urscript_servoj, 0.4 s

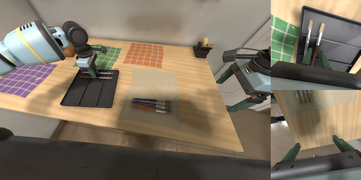R joints 126 65 -80 124 99 -101 -26, 420 -299 143, 0 0 -100, 100 -9 0, 110. L joints 117 45 -86 91 87 -91 -41, 566 262 46, -1 -1 -100, -100 -5 1, 27. Torso joints 340. Base. Head 5 55. Camera 208 6 430, 57 5 -82, 9 -100 0
servoj([2.1995, 1.1424, -1.3972, 2.1556, 1.7349, -1.7543, -0.4508]) # right
rq_move(0) # right
servoj([2.0420, 0.7775, -1.5041, 1.5832, 1.5248, -1.5804, -0.7218]) # left
rq_move(193) # left
set_torso([0.340])
set_base([0.000, 0.000, 0.0000])
set_head([0.0874, 0.9606])

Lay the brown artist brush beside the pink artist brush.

servoj([1.9967, 0.7771, -1.5142, 1.5683, 1.4898, -1.5382, -0.7354]) # left
